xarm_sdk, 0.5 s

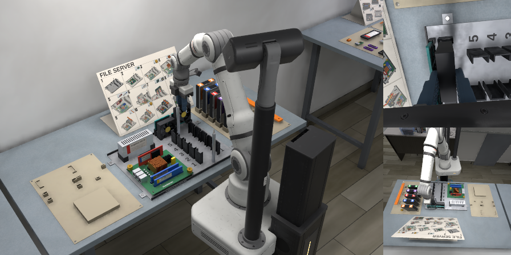R 581 -177 120, 0 0 -100, -99 12 0, 24. Base. Camera -610 945 1208, 57 -57 -59, -71 -70 -1
arm.set_servo_cartesian([581.3, -177.4, 119.7, -180.0, 0.2, -97.0])
arm.set_gripper_position(188)
base.move(0.0, 0.0, 0.0)

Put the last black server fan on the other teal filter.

arm.set_servo_cartesian([581.6, -177.4, 86.8, -180.0, 0.2, -97.0])
arm.set_gripper_position(165)
base.move(0.1, 0.0, 0.0)
